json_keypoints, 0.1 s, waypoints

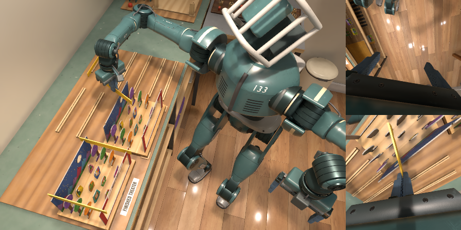R 356 -432 202, -1 -1 -100, 100 2 -1, 2. L 350 327 328, 0 0 -100, 0 100 0, 110. Base. Camera 754 224 1046, -45 -37 -81, -68 74 4
{"right": {"points": [356.8, -431.3, 321.7, 344.7, -432.6, 201.8, 366.8, -432.1, 201.6]}, "left": {"points": [349.9, 326.7, 447.6, 349.8, 391.7, 327.6, 350.0, 261.7, 327.6]}, "base": [0.0, 0.0, 0.000]}

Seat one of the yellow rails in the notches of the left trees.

{"right": {"points": [383.4, -385.9, 323.7, 373.4, -388.1, 203.8, 393.0, -384.1, 203.7]}, "left": {"points": [349.6, 326.8, 447.8, 349.6, 391.7, 327.8, 349.7, 261.7, 327.9]}, "base": [-0.4, -0.2, 0.000]}
